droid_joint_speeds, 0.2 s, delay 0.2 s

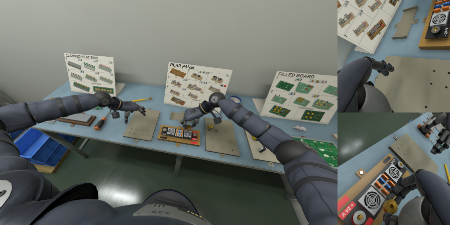R joints 59 26 -68 82 92 -71 -57, 514 -31 877, 0 0 -100, -21 98 0, 19, tips 15 30 124, 24 65 125, 6 64 125, -10 42 56, -22 42 51. L joints 73 72 -94 106 88 -36 -14, 501 295 893, 0 0 -100, -72 69 0, 96, tips 15 12 123, 23 -106 124, 6 -106 125, -10 -40 66, -22 -39 59. Torso joints 719. Base. Camera 127 15 1427, 64 13 -76, 19 -98 0

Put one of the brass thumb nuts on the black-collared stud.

[0.16, -0.62, -0.20, -0.52, 0.18, -0.16, -0.45, 0.96, 0.000, 0.000, 0.000, 0.000, 0.000, 0.000, 0.000, 0.000, 0.000, 0.000, 0.000, 0.000, 0.000, 0.000, 0.000, 0.01, 0.00, 0.00, 0.01, 0.00, -0.01, 0.00, 0.00, 0.000, 0.000, 0.000, 0.000, 0.000, 0.000, 0.000, 0.000, 0.000, 0.000, 0.000, 0.000, 0.000, 0.000, 0.000, -0.004, 0.000, 0.000, 0.00]
